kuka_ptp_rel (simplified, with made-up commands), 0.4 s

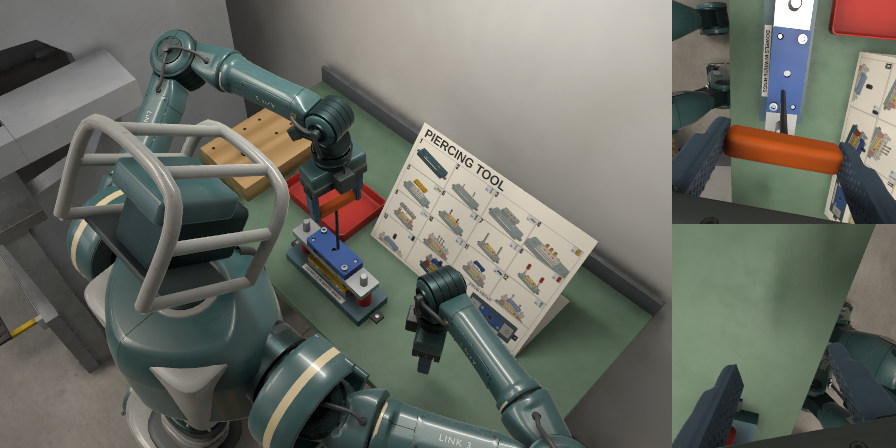R joints 109 71 -108 139 -86 86 -47, 302 -250 153, 1 0 -100, -92 -40 0, 66. L joints 120 21 -95 106 -62 87 -21, 364 22 291, 1 -2 -100, 97 -25 2, 79. Torso joints 425. Base. Camera -148 -455 1160, 44 41 -80, 66 -75 -2

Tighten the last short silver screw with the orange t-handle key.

L: PTP_REL {A1 1.46, A2 4.20, A3 -2.48, A4 0.45, A5 0.53, A6 0.35, A7 11.73}
L: GRIP(69.8)
